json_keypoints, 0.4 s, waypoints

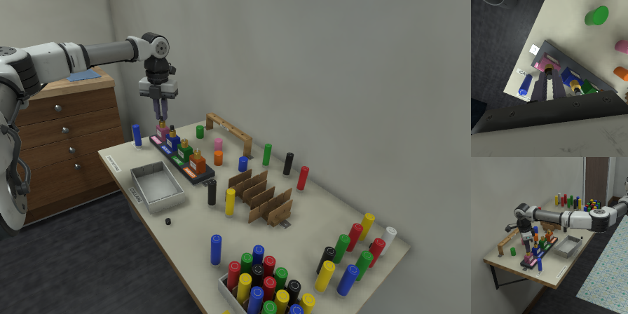R 691 416 111, 0 0 -100, 70 -71 0, 12. Base. Camera 323 -357 521, 57 60 -56, 76 -65 7
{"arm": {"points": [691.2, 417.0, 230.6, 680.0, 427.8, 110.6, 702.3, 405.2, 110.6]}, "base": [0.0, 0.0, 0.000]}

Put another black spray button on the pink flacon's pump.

{"arm": {"points": [691.0, 416.9, 229.6, 676.0, 431.7, 109.6, 706.1, 401.2, 109.7]}}
